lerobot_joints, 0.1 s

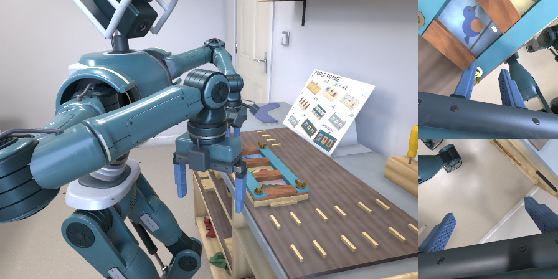R joints 91 86 -75 133 -78 101 -22, 300 -331 194, 0 1 -100, 94 -34 0, 110. L joints 108 57 -117 136 -91 75 39, 315 201 95, 0 0 -100, -61 -80 0, 36. Torso joints 377. Base. Camera 368 -844 515, -12 92 -36, 99 12 -2
{"right_j1.pos": 91.4, "right_j2.pos": 86.2, "right_j3.pos": -75.3, "right_j4.pos": 133.2, "right_j5.pos": -78.5, "right_j6.pos": 101.4, "right_j7.pos": -21.7, "right_grip.pos": 100, "left_j1.pos": 108.2, "left_j2.pos": 56.8, "left_j3.pos": -116.8, "left_j4.pos": 135.5, "left_j5.pos": -91.2, "left_j6.pos": 75.0, "left_j7.pos": 39.3, "left_grip.pos": 33, "t1.pos": 376.8, "forward.pos": 0.0, "left.pos": 0.0, "turn_left.pos": 0.0}

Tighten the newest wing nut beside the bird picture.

{"right_j1.pos": 91.4, "right_j2.pos": 86.2, "right_j3.pos": -75.3, "right_j4.pos": 133.2, "right_j5.pos": -78.5, "right_j6.pos": 101.4, "right_j7.pos": -21.6, "right_grip.pos": 100, "left_j1.pos": 108.6, "left_j2.pos": 61.6, "left_j3.pos": -117.5, "left_j4.pos": 137.0, "left_j5.pos": -92.0, "left_j6.pos": 76.1, "left_j7.pos": 44.7, "left_grip.pos": 33, "t1.pos": 376.8, "forward.pos": 0.0, "left.pos": -0.1, "turn_left.pos": 0.0}
